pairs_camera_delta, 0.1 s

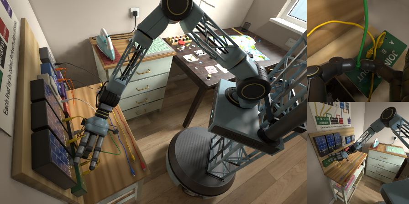R -296 231 642, -34 92 -18, 41 -2 -91, 5, tips 0 -16 157, 30 110 169, 0 13 159, -30 113 166. Base. Camera 1519, 10 -66 -75

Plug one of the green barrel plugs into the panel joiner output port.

position x=-6 y=+3 z=-3 grip=-5 thumb thumb_x=+0 thumb_y=+12 thumb_z=-7 index index_x=+0 index_y=-1 index_z=+0 middle middle_x=+0 middle_y=-20 middle_z=-12 ring ring_x=+0 ring_y=-8 ring_z=+5 | base forward=+0 left=+0 turn_left=+0.0
